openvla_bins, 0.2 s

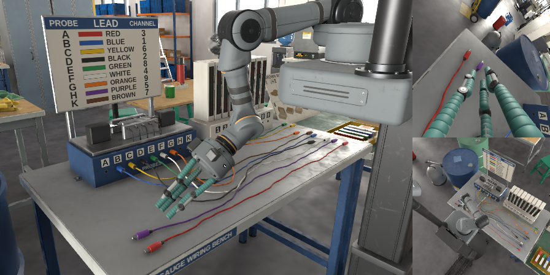R -98 170 785, -69 69 -21, -49 -66 -56, 27. Base. Camera 480, 0 -94 -33

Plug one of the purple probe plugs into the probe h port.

124 136 126 128 127 129 52 128 128 128
